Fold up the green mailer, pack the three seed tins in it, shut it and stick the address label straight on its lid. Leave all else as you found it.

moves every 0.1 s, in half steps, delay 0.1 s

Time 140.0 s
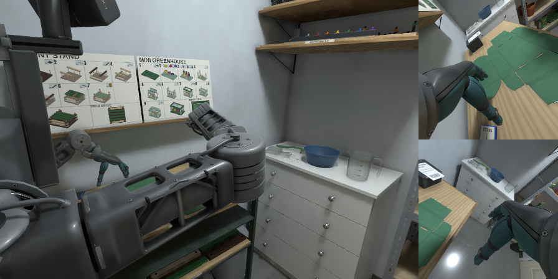C517 R513588446500600500579500562096t515488623i521606624m504606625r487607622e511543340 L397619475500600501422501437096t515512623i521394624m504394625r487393622e320615408

hold
R500498500 L500498500
R500492500e500492500 L500492500e500492500
R500484500e500484500 L500484500e500484500
R500476500e500474500 L500476500e500474500
R500468500e500468500 L500468500e500468500
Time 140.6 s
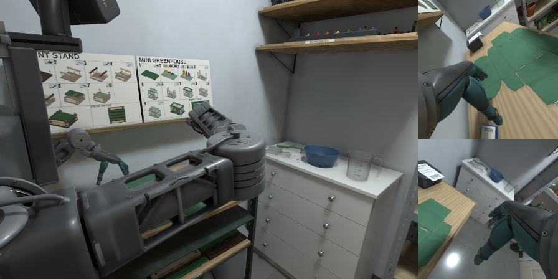C517 R513586445500600500579500562096t515488623i521606624m504606625r487607622e511541340 L397617475500600501422501437096t515512623i521394624m504394625r487393622e320613408

R500460500e500462500 L500460500e500462500
R500454500e500458500 L502454501e500458503
R500450500e499454502 L500450500e501456506
R500452500e499454502 L500452500e501458506
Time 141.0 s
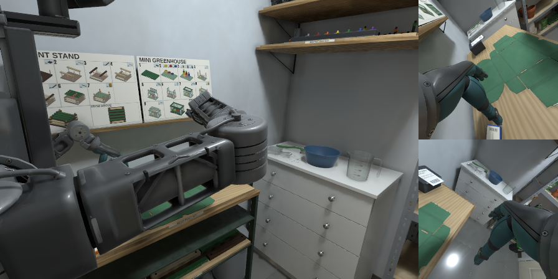C517 R513578445500600500579500562096t515488623i521606624m504606625r487607622e511533340 L397608475500600501422501437096t515512623i521394624m504394625r487393622e320605409

R499458502e499458502 L500458500e500460503
R500460500e500460500 L500460500e500460500
R500458500e500460500 L500460500e500458500
R500462500e500460500 L500462500e500458497
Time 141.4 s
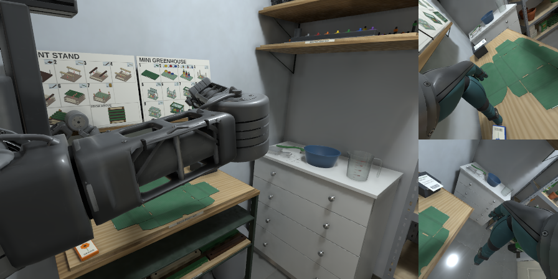C517 R513568446500600500579500562096t515488623i521606624m504606625r487607622e510524340 L397599475500600501422501437096t515512623i521394624m504394625r487393622e320596409

R500462500e500460500 L500460500e500458497
R500458500e500458500 L500458500e500458500
R500458500e500458500 L500458500e500458500
R500456500e500458500 L500456500e500458500
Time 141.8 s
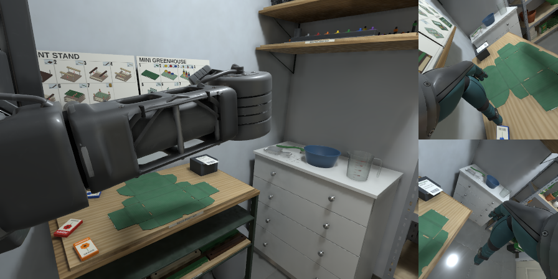C517 R513559446500600500579500562096t515488623i521606624m504606625r487607622e511515340 L397590475500600501422501437096t515512623i521394624m504394625r487393622e320587409

R500458500e500458500 L500458500e500458500
R500460500e500458500 L500460500e498458499
R500458500e500458500 L500458500e500458500
R500458500e500458500 L500458500e500458500
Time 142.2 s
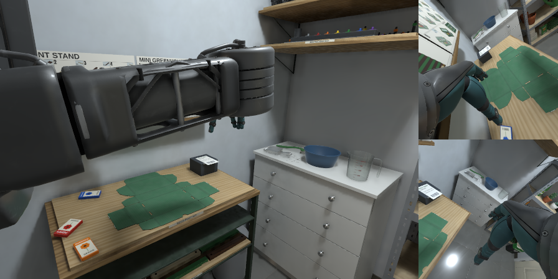C517 R513550446500600500579500562096t515488623i521606624m504606625r487607622e510506340 L397581475500600501422501437096t515512623i521394624m504394625r487393622e320578409

R500460500e500458500 L500460500e501458498
R500458500e500458500 L498458499e500458500
R500458500e500458500 L500458500e500458500
R500456500e500458500 L500456500e500458500
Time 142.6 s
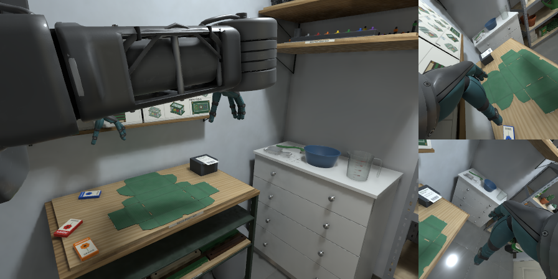C517 R513541446500600500579500562096t515488623i521606624m504606625r487607622e511497340 L397572475500600501422501437096t515512623i521394624m504394625r487393622e320569409

R500460500e500458500 L500460500e500458500
R500458500e500458500 L500458500e500458500
R500458500e500458500 L500458500e500458500
R500458500e500458500 L500458500e500458500
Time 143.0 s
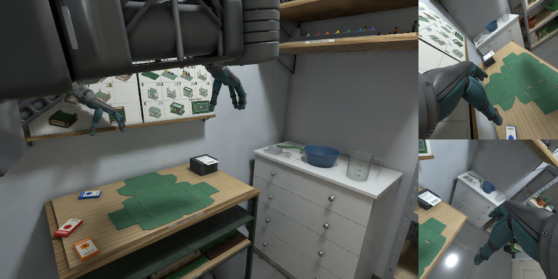C517 R513533446500600500579500562096t515488623i521606624m504606625r487607622e511488340 L397563475500600501422501437096t515512623i521394624m504394625r487393622e320560409

R500460500e500460500 L500460500e500460500
R500460500e500460500 L500462500e500460500
R500460500e500460500 L500460500e500460500
R500460500e500460500 L500460500e500460500
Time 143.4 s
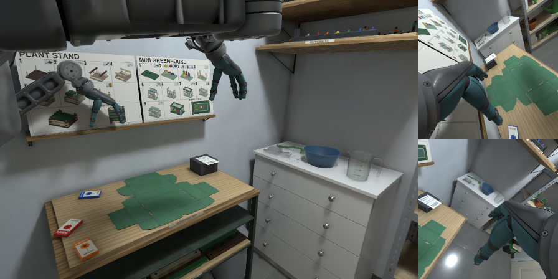C517 R513524446500600500579500562096t515488623i521606624m504606625r487607622e510479340 L397554475500600501422501437096t515512623i521394624m504394625r487393622e320552409

R500460500e500460500 L500458500e500460500
R500462500e500460500 L500462500e501460498
R500462500e500460500 L500462500e500460497
R500464500e500462500 L500466500e500458497
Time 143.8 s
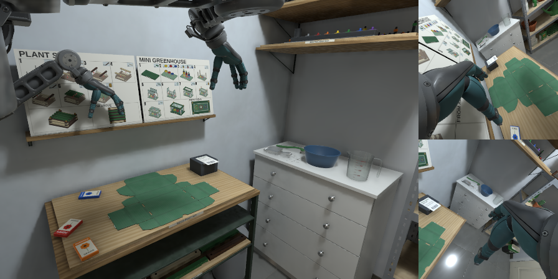C517 R513515446500600500579500562096t515488623i521606624m504606625r487607622e510471340 L397546475500600501422501437096t515512623i521394624m504394625r487393622e320543409

R500470500e500464500 L500470500e499460492
R500480500e500474500 L500478500e499472494
R500488500e500486500 L500488500e500484497
hold
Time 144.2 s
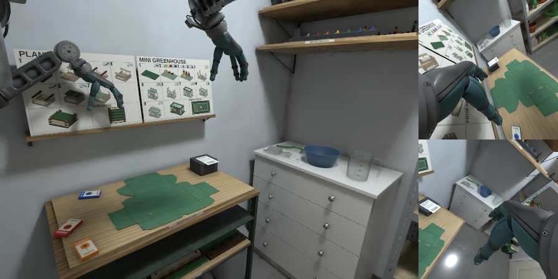C517 R513509446500600500579500562096t515488623i521606624m504606625r487607622e511463340 L397539475500600501422501437096t515512623i521394624m504394625r487393622e320535408

L500496500
hold
hold
hold
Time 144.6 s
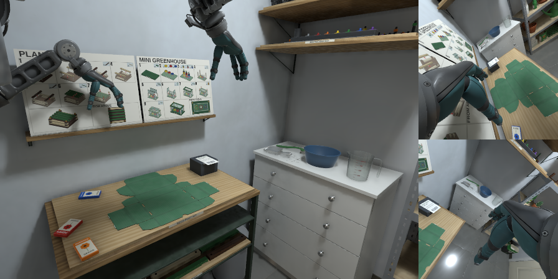C517 R513509446500600500579500562096t515488623i521606624m504606625r487607622e511463340 L397539475500600501422501437096t515512623i521394624m504394625r487393622e320535408

R500498500
L500500500i499500500m500508500r500503501
Li497500500m500530494r500525500
Li495500500m501553474r501555484
Li495500500m502552453r502559458
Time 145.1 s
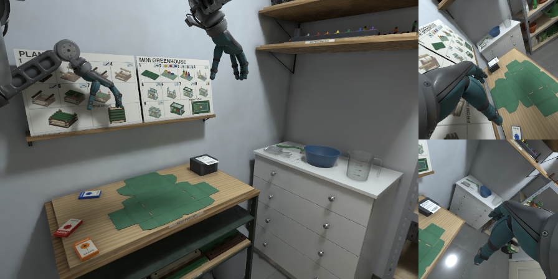C517 R513508446500600500579500562096t515488623i521606624m504606625r487607622e511463340 L397539475500600501422501437093t515512623i519394624m504414623r487409623e320535408

Lm502531457r503539446
Lr502512463
Lr501502484
Lm500500498r500500495
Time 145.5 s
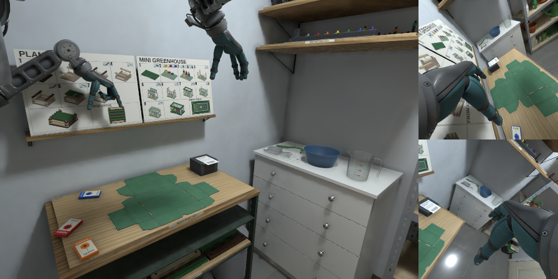C517 R513508446500600500579500562096t515488623i521606624m504606625r487607622e511463340 L397539475500600501422501437072t515512623i515395624m506456576r490459569e320535408

Lm500500499
hold
Ri499500500m500496500
Ri497500500m500476497r500484501
Ri496500500m501449480r500456492
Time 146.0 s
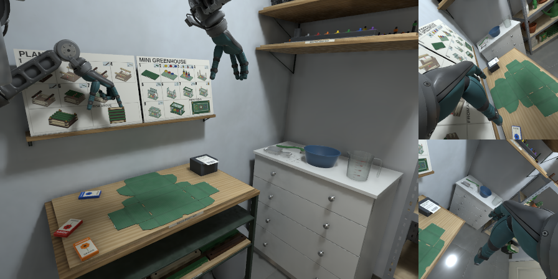C517 R513508446500600500579500562096t515488623i521606624m504606625r487607622e511463340 L397539475500600501422501437072t515512623i515395624m506457575r490460566e320535408

Ri495500500m502445456r502438465
Rm502465456r503452448
Rm501487473r503478457
Rr501496479
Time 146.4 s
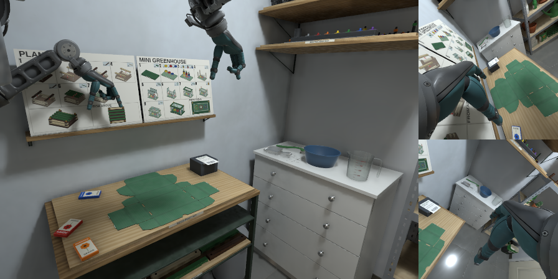C517 R513508446500600500579500562073t515488623i516605624m506546586r489543590e511463340 L397539475500600501422501437072t515512623i515395624m506457575r490460566e320535408

Rm500499495r500499493
Rr500500496
hold
L500502500
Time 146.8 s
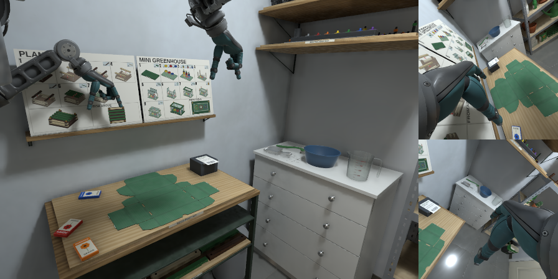C517 R513508446500600500579500562072t515488623i515605624m506544575r490539568e511463340 L397539475500600501422501437072t515512623i515395624m506457575r490460566e320535408

L502510494499506502500
L505528486498514506500e500504493
L509546474496524509500e502506487
L513566462494534511500e503508480
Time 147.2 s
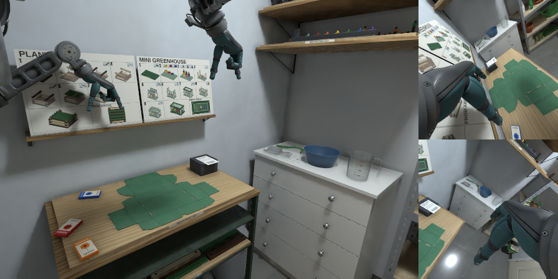C517 R513508446500600500579500562072t515488623i515605624m506544575r490540566e511463340 L397541474498600500419499441072t515512623i515395624m506457575r490460566e319535407

L516582452494542511500e502508474
L516594438494550511500e501508468
L520602423493558510500e502508464
L521606408492564507500e504508461
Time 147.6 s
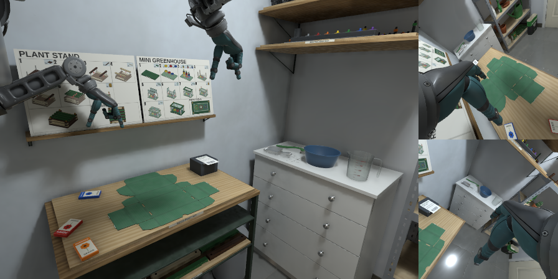C517 R513508446500600500579500562072t515488623i515605624m506544575r490540566e511463340 L400558464490599498406490468072t515512623i515395624m506457575r490460566e320537402

L521608394490568503500e504508458
L521604384490570497500e503508455
L519596377490568493500e503506455
L520586373491566488500e502504454
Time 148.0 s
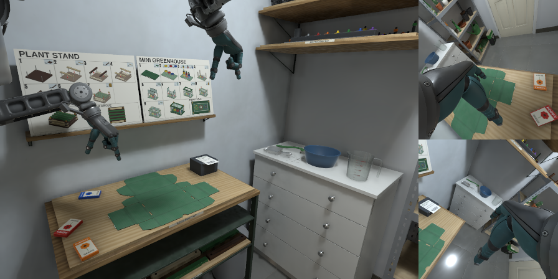C517 R513508446500600500579500562072t515488623i515605624m506544575r490540566e511463340 L405581442486599498402486517072t515512623i515395624m506457575r490460566e321538393

L518574371490562483500e502502457
L518562379491556481500e501500461
L513550388491548481500e502500464
L513536402493540482500e503500470
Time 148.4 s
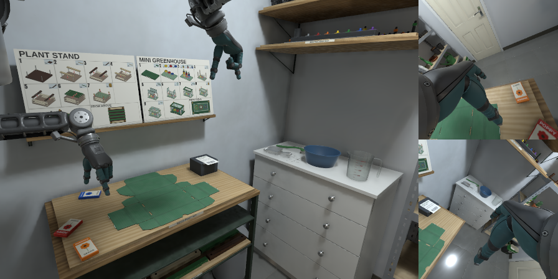C517 R513508446500600500579500562072t515488623i515605624m506544575r490540566e511463340 L409597415495600497419498559072t515512623i515395624m506457575r490460566e321539384

L510526420495530484500e501500476
L506518442495522486500e500498483
L502510467496512492500e502500491
L502502487e502500497
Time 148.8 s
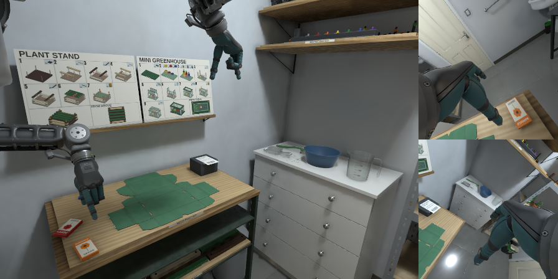C517 R513508446500600500579500562072t515488623i515605624m506544575r490540566e511463340 L412604398506600493436509576072t515512623i515395624m506457575r490460566e321539379

hold
L499500502500500500500
L499500502
hold
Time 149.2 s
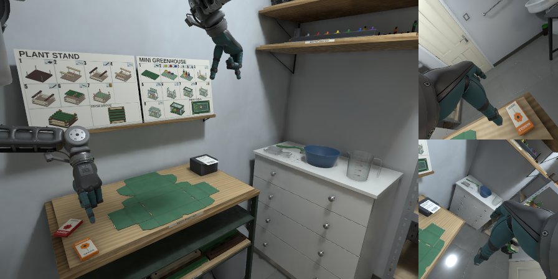C517 R513508446500600500579500562072t515488623i515605624m506544575r490540566e511463340 L412604396507599492438511577072t515512623i515395624m506457575r490460566e321538378

hold
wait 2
R497502500500500503500
R489508504502500507500
R480514507505500514500
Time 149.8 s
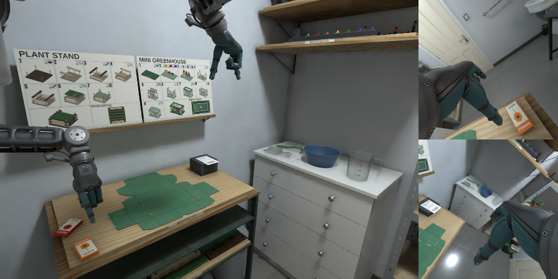C517 R512509446499600500579501562072t515488623i515605624m506544575r490540566e511463340 L412604396507599492438511577072t515512623i515395624m506457575r490460566e321538378

R467520511507500520500
R458524513509502529500
R447526518511502538500
R437528521514504545500e502534501
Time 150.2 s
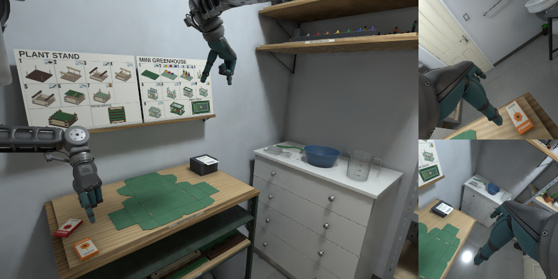C517 R504513449482598506578511562072t515488623i515605624m506544575r490540566e511467340 L412604396507599492438511577072t515512623i515395624m506457575r490460566e321538378

R432526522515506551500e502538497
R425520524516508559500e502546494
R422512524517512568500e501554496
R421502526518516573500e499564492
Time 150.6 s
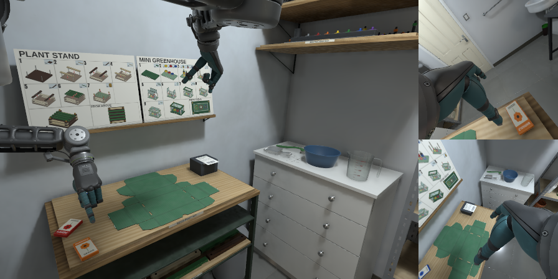C517 R487517454446582518572534560072t515488623i515605624m506544575r490540566e511476340 L412604396507599492438511577072t515512623i515395624m506457575r490460566e321538378

R427490525518520580500e497568490
R437478525516524586500e494570488 L500500500
R454468525514526592500e490574487
R469460525515530598500e486580482
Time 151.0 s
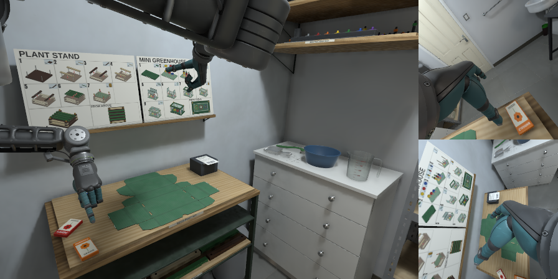C517 R471513460414535537551565556072t515488623i515605624m506544575r490540566e510489338 L412604396507599492438511577072t515512623i515395624m506457575r490460566e321538378

R487452520515530601500e481584479
R502444514516528599500e476584475
R517440508520528597500e470584473
R532438497523530594500e464586471
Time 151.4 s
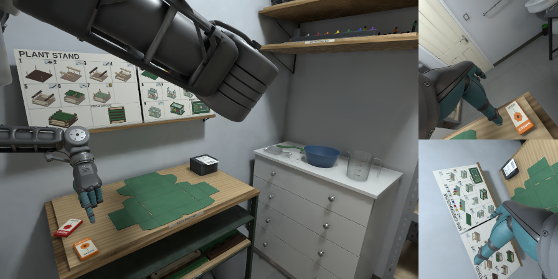C517 R469499465423467556508581558072t515488623i515605624m506544575r490540566e507506334 L412604396507599492438511577072t515512623i515395624m506457575r490460566e321538378

R555446486524534592500e457586468
R579464477521538590500e449586465
R604490467516542589500e443582460
R621522458508544590500e438580456
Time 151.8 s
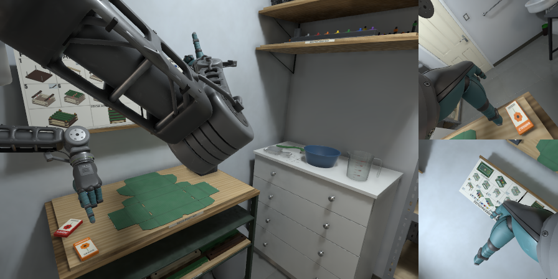C517 R485488462478423560475564573072t515488623i515605624m506544575r490540566e498524327 L412604396507599492438511577072t515512623i515395624m506457575r490460566e321538378

R630556445501546590500e432576454
R630590432495546591500e427570451
R621622421488546590500e422564447
R605650409482544589500e419558445
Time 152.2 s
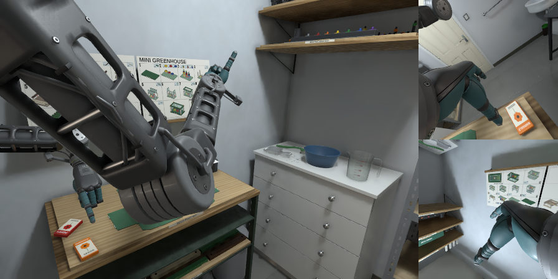C517 R515502450549433556465544583072t515488623i515605624m506544575r490540566e486539317 L412604396507599492438511577072t515512623i515395624m506457575r490460566e321538378

R582670396477538588500e417550444
R555682386474534585500e417542441
R526688377471530583500e415534440
R498684372470526580500e414526441
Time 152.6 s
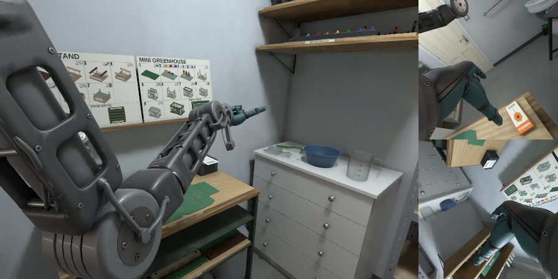C517 R532541427589489544462536585072t515488623i515605624m506544575r490540566e469550305 L412604396507599492438511577072t515512623i515395624m506457575r490460566e321538378

R470674369472522579500e417520441
R449660367472516574500e420512443
R430642369475512571500e423506443
R416620371477508568500e426498445
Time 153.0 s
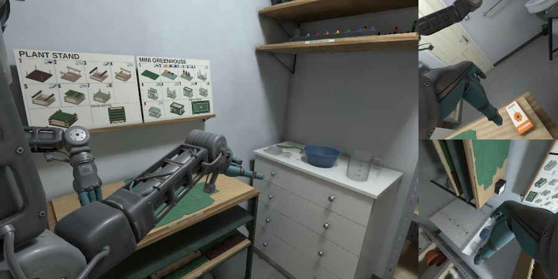C517 R524579398584547528455530584072t515488623i515605624m506544575r490540566e452554291 L412604396507599492438511577072t515512623i515395624m506457575r490460566e321538378

R408600375480504565500e429494448
R404578381482502561500e434488451
R401560389484500555500e439486455
R403544396486500552500e442482457
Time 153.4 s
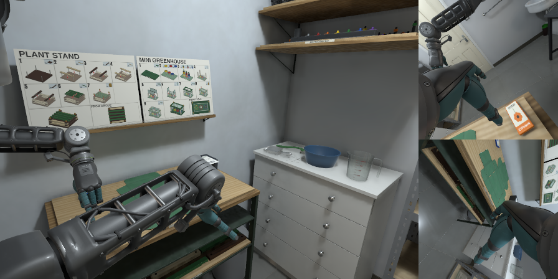C517 R503601371553583516446519582072t515488623i515605624m506544575r490540566e437553279 L412604396507599492438511577072t515512623i515395624m506457575r490460566e321538378

R408530402490498547500e448480459
R416516412492496541500e453478463
R421506422493496537500e459480467
R430500430495496534500e464480471
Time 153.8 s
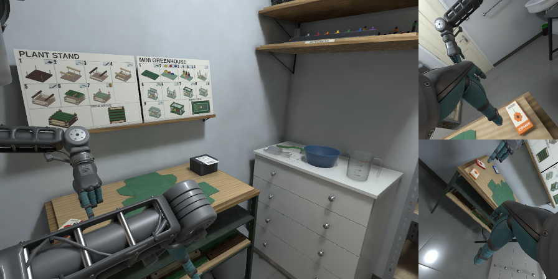C517 R482607350523597511440505580072t515488623i515605624m506544575r490540566e425548270 L412604396507599492438511577072t515512623i515395624m506457575r490460566e321538378

R439496438496496529500e469480475
R448492446497496525500e474482478
R456490455499496522500e478484483
R465492464500498517500e481488486
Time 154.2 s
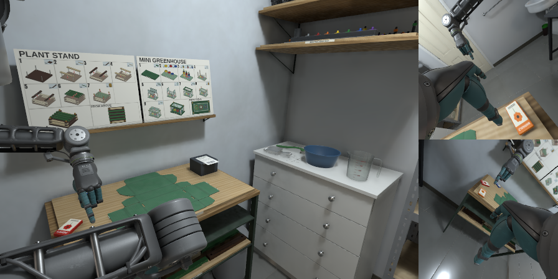C517 R469606338502600509438495578072t515488623i515605624m506544575r490540566e417544264 L412604396507599492438511577072t515512623i515395624m506457575r490460566e321538378

R475492474499498512500e487490488
R480494483498498509500e492494491
R490496490e495496496
hold
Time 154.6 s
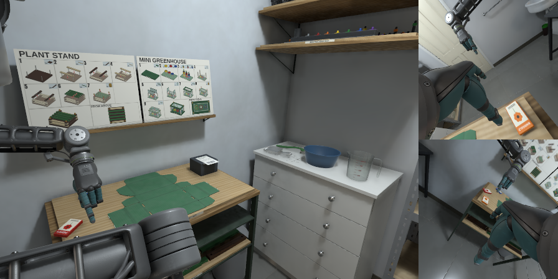C517 R463604332494599508438490578072t515488623i515605624m506544575r490540566e414541261 L412604396507599492438511577072t515512623i515395624m506457575r490460566e321538378

hold
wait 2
B500500501
B502500505
B505500511
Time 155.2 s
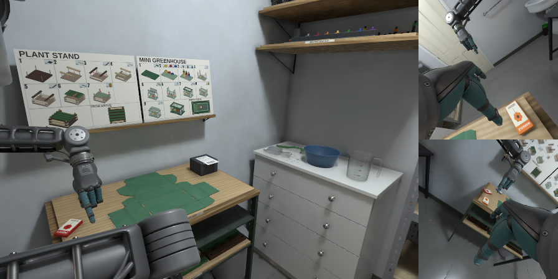C517 R463604332494599508438490577072t515488623i515605624m506544575r490540566e414541261 L412604396507599492437511577072t515512623i515395624m506457575r490460566e321538378

B509500519
B512500526
B516499532
B519499538
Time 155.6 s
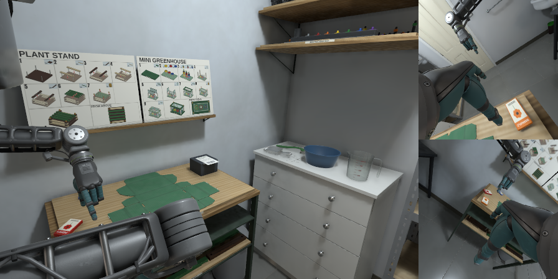C517 R466604339493599508433490573072t515488623i515605624m506544575r490540566e420541264 L411604399507599492433511573072t515512623i515395624m506457575r490460566e322538376

B522498545
B526497551
B529496556
B533494561
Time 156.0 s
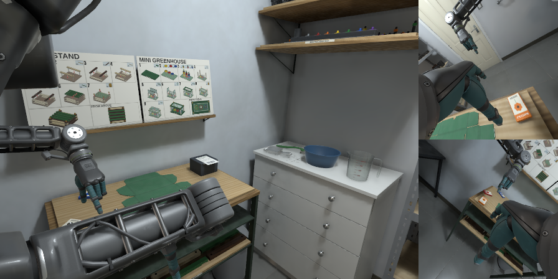C517 R473604353492599506423490564072t515488623i515605624m506544575r490540566e437541273 L410604406508599493423511563072t515512623i515395624m506457575r490460566e324538371

B536491566
B539489571
B541486575
B543482578
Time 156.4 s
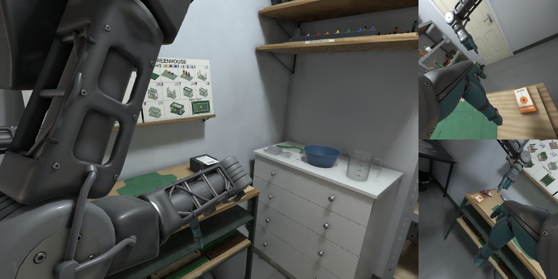C517 R482604376491599505412490547072t515488623i515605624m506544575r490540566e461541289 L410604415510599495412511547072t515512623i515395624m506457575r490460566e332538364

B545479580
B546476582
B546472584
B544468586
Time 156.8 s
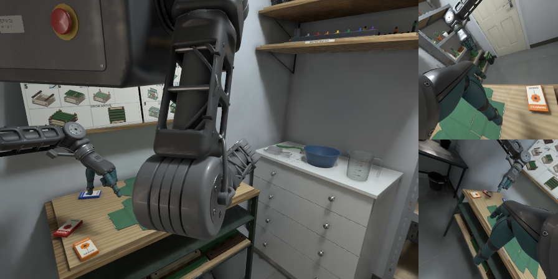C517 R492604403490599503404490525072t515488623i515605624m506544575r490540566e491541313 L412604423510599498404511525072t515512623i515395624m506457575r490460566e348538356

B543464587
B541462587
B538460586
B534459585
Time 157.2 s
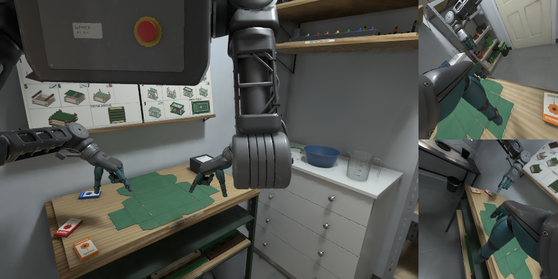C517 R500604429490599500401490499072t515488623i515605624m506544575r490540566e521541343 L418604429511599500401511499072t515512623i515395624m506457575r490460566e372538348

B531458583
B527458581
B523458578
B519460575
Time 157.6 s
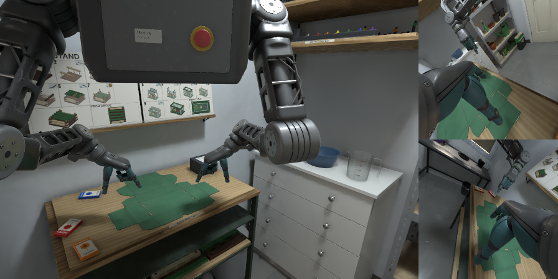C517 R504604452490599498404490475072t515488623i515605624m506544575r490540566e545541374 L424604431510599503404511475072t515512623i515395624m506457575r490460566e400538342

B516462572
B512464567
B509467562
B507470557
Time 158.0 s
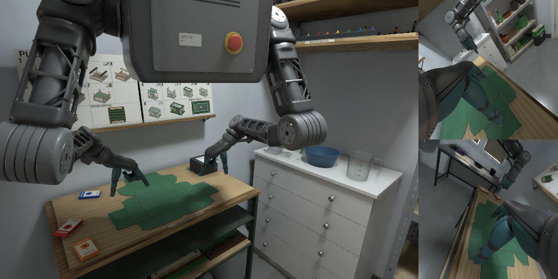C517 R505604467491599496411490456072t515488623i515605624m506544575r490540566e562541400 L431604430510599505411511456072t515512623i515395624m506457575r490460566e426538338

B505473552
B503477547
B502481541
B502484534
